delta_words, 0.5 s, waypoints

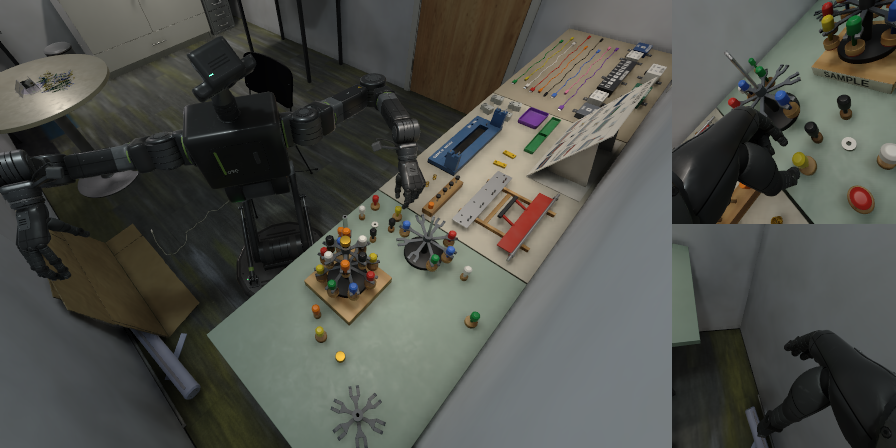R -675 632 418, 20 98 1, 5 0 -100, 96, tips 15 -12 123, 21 106 124, 4 106 125, -13 107 122, -28 104 102. L 167 821 709, -14 99 -5, -32 0 95, 20, tips 15 -23 124, 15 -71 126, 6 -43 74, -10 -40 66, -21 -39 60. Base. Camera 913, -5 80 60, 100 6 0

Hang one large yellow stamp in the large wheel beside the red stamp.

R right 0 tipaway 0t500500500 L left 5 down 34 near 3 tipaway 0 close 11t500491500i500508499m500500500r500500499l500500500 B500500500
